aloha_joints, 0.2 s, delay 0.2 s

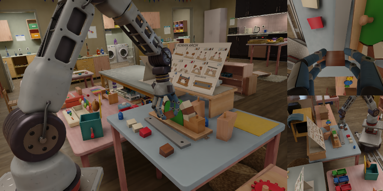R joints 45 26 110 -9 46 19, 645 -375 123, -10 -6 -99, 54 -84 0, 42, tips 18 -28 146, 18 30 146, -18 29 146, -18 -29 146. Torso joints 332. Base. Camera -126 -319 472, 95 5 -31, 2 -100 -9
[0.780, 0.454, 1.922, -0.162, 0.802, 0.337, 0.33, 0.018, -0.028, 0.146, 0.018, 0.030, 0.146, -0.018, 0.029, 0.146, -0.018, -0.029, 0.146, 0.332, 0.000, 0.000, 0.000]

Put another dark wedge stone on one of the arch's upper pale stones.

[0.653, 0.600, 1.525, -0.412, 1.190, 0.538, 0.22, 0.018, -0.015, 0.143, 0.018, 0.009, 0.141, -0.018, 0.009, 0.141, -0.018, -0.010, 0.141, 0.332, 0.000, 0.000, 0.000]
